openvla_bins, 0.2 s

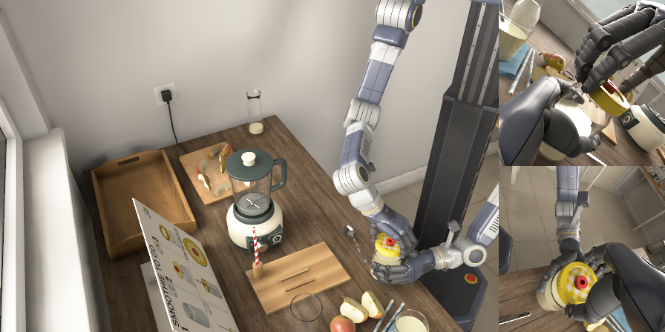R 369 202 1180, 7 76 64, 92 20 -33, 66, tips 14 8 125, 21 90 125, 4 89 125, -12 83 121, -28 84 109. L 360 250 1232, -85 -14 52, 50 -53 68, 56, tips 19 -11 124, 20 -83 124, 4 -82 125, -12 -85 122, -28 -91 109. Base. Camera 1067, -7 -77 -64

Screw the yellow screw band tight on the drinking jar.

128 128 128 135 191 181 137 128 128 128 128 128 128 128 128 128 128 128 128 128 128 128 128 128 128 128 128 128 111 128 128 128 128 128 128 128 128 128 128 128 128 128 128 128 128 128 128
